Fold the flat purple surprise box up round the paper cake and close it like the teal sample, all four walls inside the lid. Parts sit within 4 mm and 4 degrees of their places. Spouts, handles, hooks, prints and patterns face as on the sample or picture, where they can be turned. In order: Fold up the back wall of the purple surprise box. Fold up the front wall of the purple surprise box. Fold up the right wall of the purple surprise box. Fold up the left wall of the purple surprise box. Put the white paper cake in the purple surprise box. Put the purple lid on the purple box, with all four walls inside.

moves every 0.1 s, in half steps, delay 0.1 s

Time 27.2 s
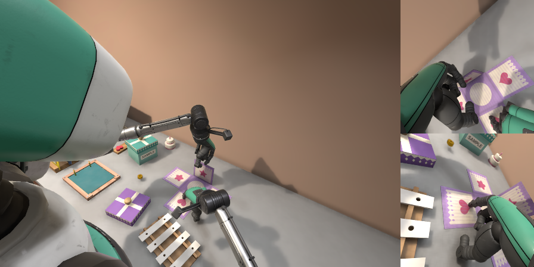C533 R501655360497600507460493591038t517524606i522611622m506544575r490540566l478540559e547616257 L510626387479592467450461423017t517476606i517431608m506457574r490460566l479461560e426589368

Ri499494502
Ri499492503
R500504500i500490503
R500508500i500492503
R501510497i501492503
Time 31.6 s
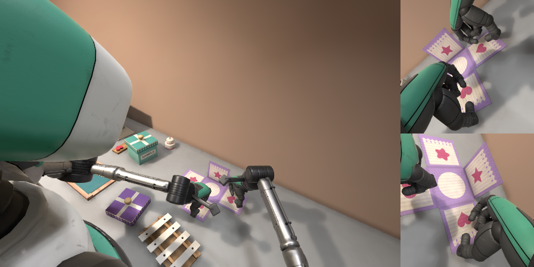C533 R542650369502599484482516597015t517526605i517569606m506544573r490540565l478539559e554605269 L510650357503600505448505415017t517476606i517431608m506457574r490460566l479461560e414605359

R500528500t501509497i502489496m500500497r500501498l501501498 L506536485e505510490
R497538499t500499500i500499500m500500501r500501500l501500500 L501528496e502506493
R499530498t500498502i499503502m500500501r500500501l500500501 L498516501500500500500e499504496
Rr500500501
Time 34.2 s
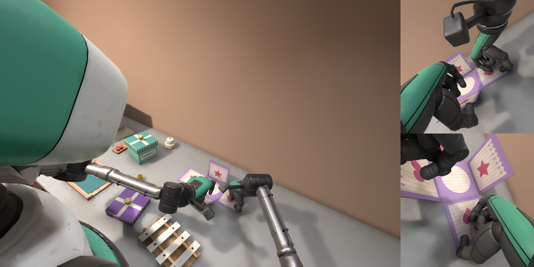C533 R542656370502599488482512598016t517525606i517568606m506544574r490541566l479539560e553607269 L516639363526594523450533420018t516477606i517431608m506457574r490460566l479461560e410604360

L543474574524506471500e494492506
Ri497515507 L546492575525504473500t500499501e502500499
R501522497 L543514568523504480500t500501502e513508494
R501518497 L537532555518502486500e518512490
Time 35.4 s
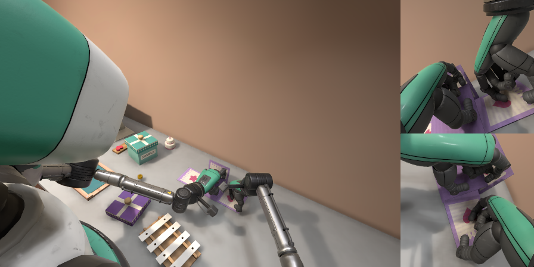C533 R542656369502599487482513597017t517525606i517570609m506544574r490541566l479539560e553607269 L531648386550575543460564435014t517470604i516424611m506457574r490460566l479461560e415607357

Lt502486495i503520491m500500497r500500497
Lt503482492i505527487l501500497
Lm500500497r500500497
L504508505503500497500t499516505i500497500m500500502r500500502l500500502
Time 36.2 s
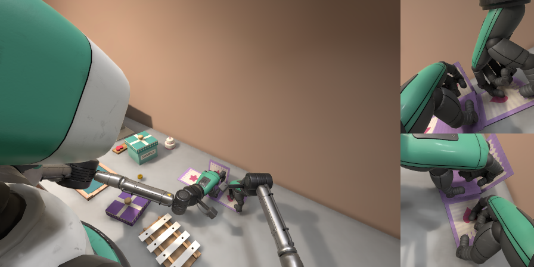C533 R542656369502599487482513597017t517525606i517570608m506544574r490541566l479539560e553607269 L531650385550575543460564435013t517473606i518433607m506457573r490460565l479461559e415608357

L499462504497500503500t499507500
L501440504493500504500t500502499
Ri498511504 L500428500488498508500t500493499e496466527
L497430497482496514500t501490499
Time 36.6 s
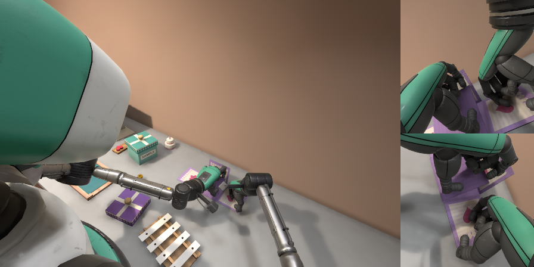C533 R542656369502599487482513597018t517524606i517570608m506544574r490541566l479539560e553607269 L530642385549577542459562433029t516487608i517431607m506457574r490460566l479461560e413606359

R499516498 L494438489479498520500t501490499
R499514498 L491452486478498522500
R499512498 L492466490481498519500
R500510500i498510504 L496478493486498515500
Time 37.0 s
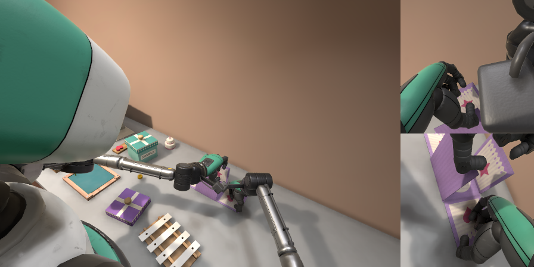C533 R542656369502599487482514597018t517524606i517571608m506544574r490541566l479539560e553606269 L528629383538587531454547425018t517477607i517431607m506457574r490460566l479461560e414599364

L497490497
Ri499508504
Ri499506504
Ri499506503
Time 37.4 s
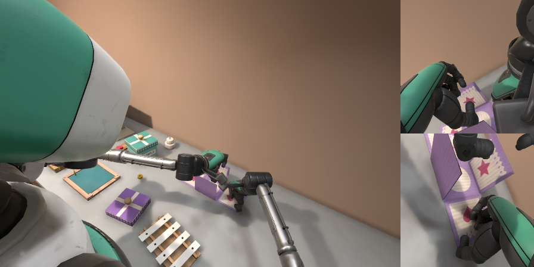C533 R542656370502599486482514597019t517524606i516573608m506544574r490541566l479539560e553606269 L527626381532591526452540422017t517476607i517431607m506457574r490460566l479461560e416597365

Ri499505503
Ri499504503
L503502501
Ri499503503 L503504503
hold
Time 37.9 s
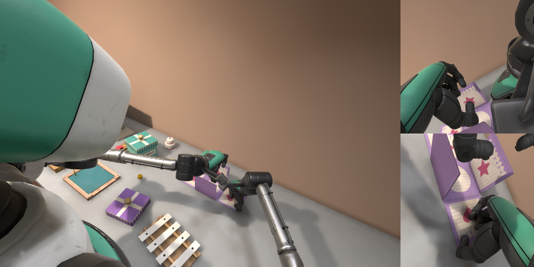C533 R542656370502599486482514597019t517524606i516572609m506544574r490541566l479539560e553606269 L528626381532591526452540422017t517476607i517431607m506457574r490460566l479461560e416597365

R501512496i499503502
Ri499502502
hold
L497500499497500503500
Ri500501502 L492500494492500507500
L484500489485498513500e499486509
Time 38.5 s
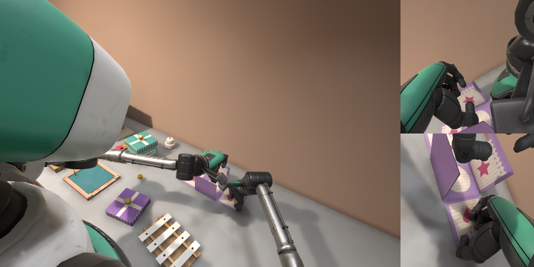C533 R542656370502599486482514597018t517524606i517572609m506544574r490541566l479539560e553606269 L527627381531592525451538421017t517476607i517431607m506457574r490460566l479461560e416597365

Ri500500501 L473502482477498520500
L467502477473500526500
Ri500500501 L465502476471500526500
L465502476471500526500
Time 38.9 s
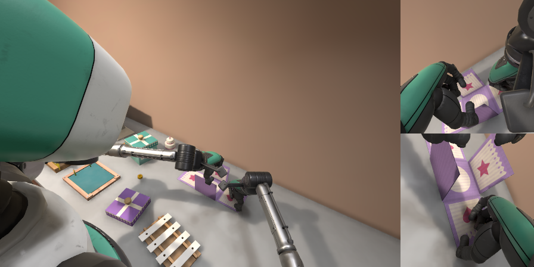C533 R542656370502599486482514597018t517524606i517571608m506544574r490541566l479539560e553606269 L521627376517598509447517417017t517476607i517431607m506457574r490460566l479461560e416594367

Ri500499501 L465502476471500526500
L467502475471500526500
L466504473470500529500
Ri500498501 L467504475470500529500e510488505
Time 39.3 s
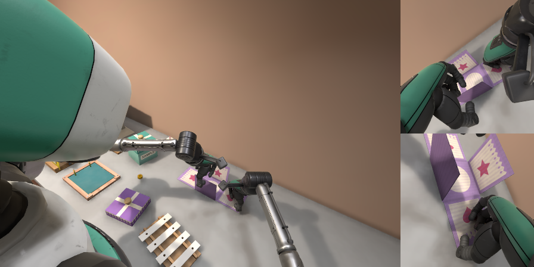C533 R542656370502599486482514597018t517524606i517571608m506544574r490541566l479539560e553606269 L513628370499599489447490416017t517476607i517431607m506457574r490460566l479461560e416593367

L465506476471500526500
L470512480476500523500
L481526487484500516500
L495532497492500507500
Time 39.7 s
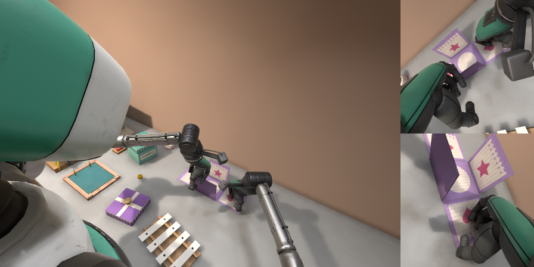C533 R542656370502599486482514597017t517524606i517570608m506544574r490541566l479539560e553606269 L506630365482594470451465420017t517476607i517431607m506457574r490460566l479461560e418591368

Ri500499500 L504522507497500503500
L508510512
L509502514
L508498510
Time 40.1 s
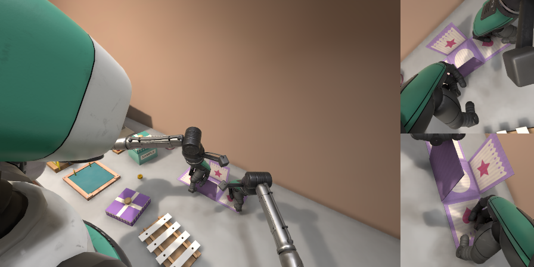C533 R542656370502599486482514597017t517524606i517569607m506544574r490541566l479539560e553606269 L506634366480593468452462421017t517476607i517431607m506457574r490460566l479461560e419593367

L503490503
L499480496
L496466495
Ri500500502 L499462498
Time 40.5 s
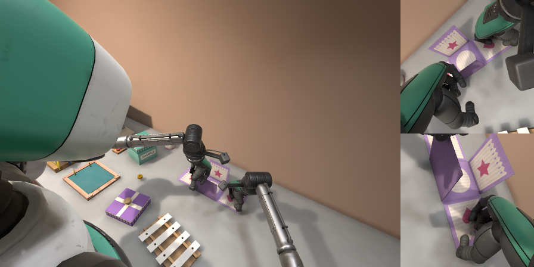C533 R542656370502599486482514597017t517524606i517569607m506544574r490541566l479539560e553606269 L506631366480593468452462421017t517476607i517431607m506457574r490460566l479461560e420592367

L500468500
L500480500
hold
hold
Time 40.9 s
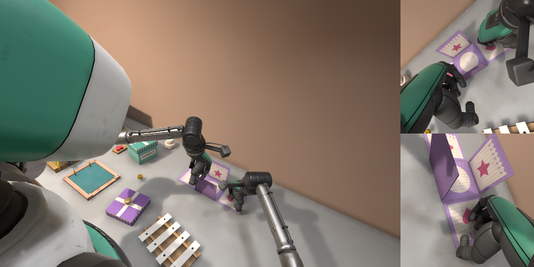C533 R542656370502599486482514597017t517524606i517569608m506544574r490541566l479539560e553606269 L506625366480593468452463421017t517476607i517431607m506457574r490460566l479461560e420590368

hold
L502500499
hold
R501500496i500501502 L499492503500502500500
R501490496497498499500 L497484509501506497500
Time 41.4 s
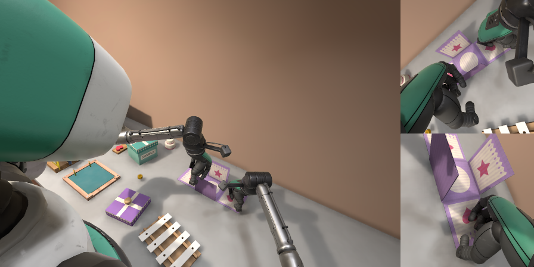C533 R542656370502599486482514597017t517524606i517569608m506544574r490541566l479539560e553606269 L506625366480593468451463421017t517476607i517431607m506457574r490460566l479461560e420590368

R503482495501488502500 L492484532503514497500
R505480496506476504500i500500499 L483492558503522495500
R505486496508470506500 L476498580504528492500
R506494498510468505500 L472502587506532492500
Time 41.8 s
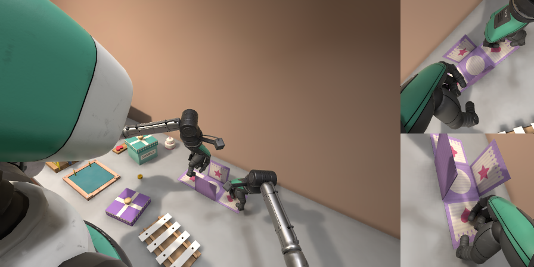C533 R543653369502599488471512595017t517524606i517570609m506544574r490541566l479539560e554605269 L504623375479594472441465427017t517476607i517431607m506457574r490460566l479461560e417588370

R506498498511466507500i500500499 L472504589506534492500
R507500496511466507500 L475510584506534492500
R507500496511466507500 L477528571506534492500e465496501
R507502496509468508500 L482550554507534489500
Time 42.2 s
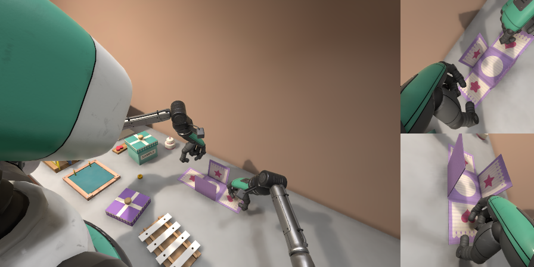C533 R544653369500600495448504586017t517524606i517570608m506544574r490541566l479539560e555605268 L498624393479596481424472442017t517476607i517431607m506457574r490460566l479461560e409586371

R505502496509466508500 L487572536507534489500
R505502496511466507500 L492590521506534492500
R507502496511466507500 L494596513506532492500
R507504496510468505500 L496592508506530492500
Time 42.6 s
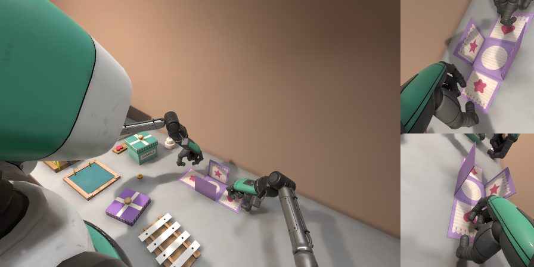C533 R545653368495600502429495571017t517524606i517570608m506544574r490541566l479539560e555604269 L496640401482598490410479461017t517476607i517431607m506457574r490460566l479461560e404589369

R505508496508470506500 L497574503504522494500
R505514496508474504500 L498554501503514495500
R504518499505484503500 L498538501
R502520499 L498526501
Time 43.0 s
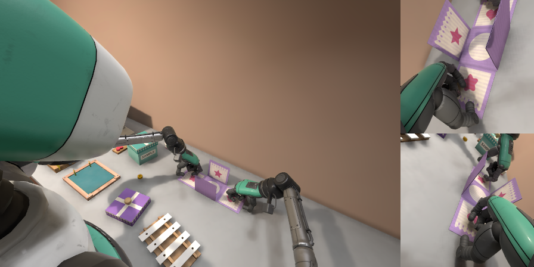C533 R546655368491599506417489554017t517524606i517570608m506544574r490541566l479539560e553604273 L496654402485599495405484474017t517476607i517431607m506457574r490460566l479461560e403595366

R500514500 L500514500502500499500
hold
Li499499502
R498506501498500501500
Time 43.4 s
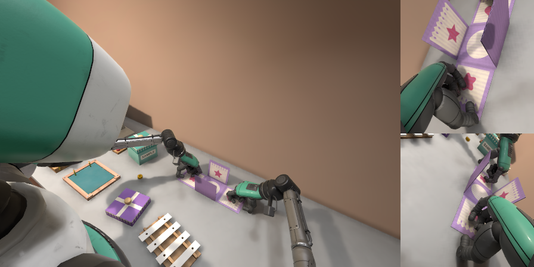C533 R546657368491599507416489553017t517525606i517570608m506544574r490541566l479539560e552604274 L496656402486599496405485474017t517476607i517431606m506457574r490460566l479461560e403596366

hold
Li499498502
R496504499t500499502 L498512501499500503500
R491502499500498500500 L498518501i499497502
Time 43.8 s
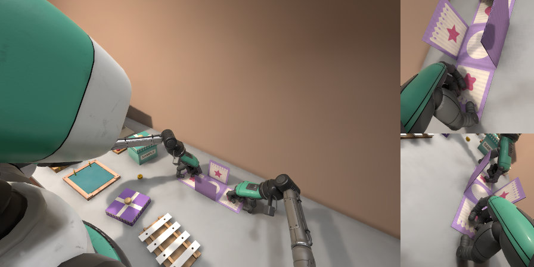C533 R546657368491599506416489553017t517525606i517570608m506544574r490541566l479539560e552604275 L496656402486599496405486474016t517476607i517432607m506457574r490460566l479461560e403596366

R490504501 L497518499
R489504506
R492498507 Li499494504
R493488504t501500500e506494498
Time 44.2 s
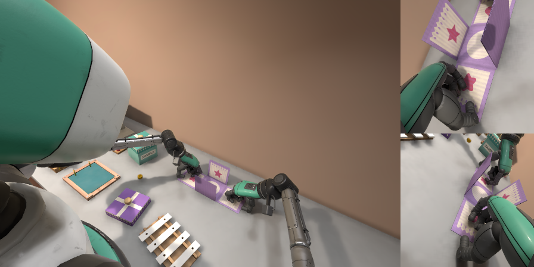C533 R545656368491599506416489553019t516523607i517570608m506544574r490541566l479539560e552604275 L496657402487599496405486474016t517476607i518433606m506457574r490460566l479461560e403596366

R493474504502500506500e509494495 Li498493505
R492460507506500511500t501502499e509496495
R485450511509500516500t501503498e504500494 Li498492506
R478442516513500521500 Li498491506
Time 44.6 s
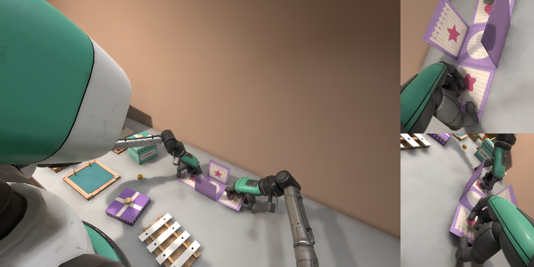C533 R544651368487599509416484552020t517521608i517570608m506544574r490541566l479539560e553603274 L496657402487599496405486474016t517476607i518433606m506457574r490460566l479461560e403596366

R467440521514500525500t500505498
R457442529515500527500t500505498 Li498490505
R445448537516500529500t500505499 Li498490505
R438460541517500532500 Li498489505
